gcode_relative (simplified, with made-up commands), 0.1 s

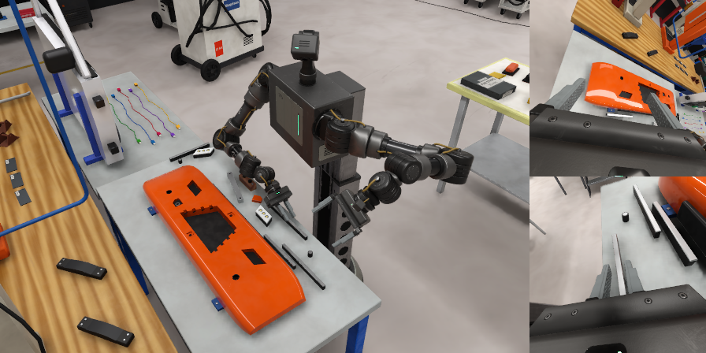R 211 141 36, -12 83 -54, 99 14 0, 25. L 303 539 377, 77 -24 -60, 4 -91 42, 110. Base. Camera 850 1315 1344, -32 -71 -63, -89 45 -4

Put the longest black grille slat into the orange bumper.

T1 G91 G1 X0.4 Y0.2 Z-4.7
